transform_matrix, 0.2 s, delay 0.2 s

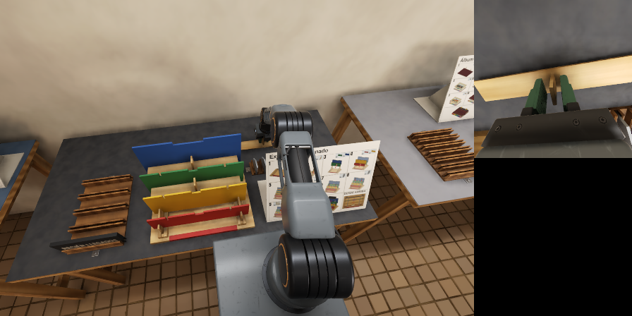R 674 -89 49, 21 -1 -98, -1 -100 1, 26. Base. Camera 12 154 848, 57 -10 -81, -17 -99 0
matrix: 0.978 -0.009 0.207 0.674 -0.007 -1.000 -0.007 -0.089 0.207 0.005 -0.978 0.049; gripper: 0.026
base: 0.000 0.000 0.000

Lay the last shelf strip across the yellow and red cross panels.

gripper: 0.000
